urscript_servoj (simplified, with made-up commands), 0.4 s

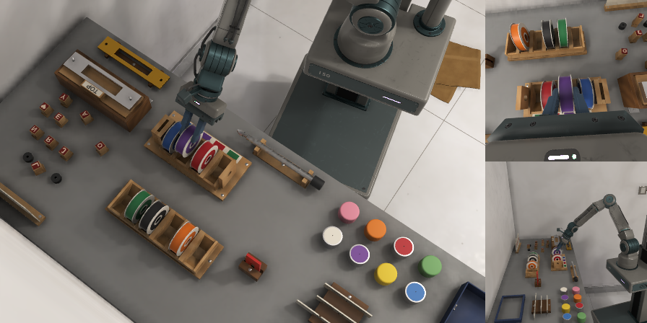R joints 84 39 61 115 -64 20 -150, 536 -302 126, 56 -12 -82, -21 -98 0, 26. Torso joints 467. Camera 1047 51 1437, -35 -14 -93, -40 92 1
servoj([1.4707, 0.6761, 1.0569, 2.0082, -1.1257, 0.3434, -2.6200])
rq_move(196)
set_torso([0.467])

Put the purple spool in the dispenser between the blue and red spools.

servoj([1.3929, 0.6853, 0.9423, 2.0216, -1.2388, 0.2682, -2.5081])
rq_move(254)
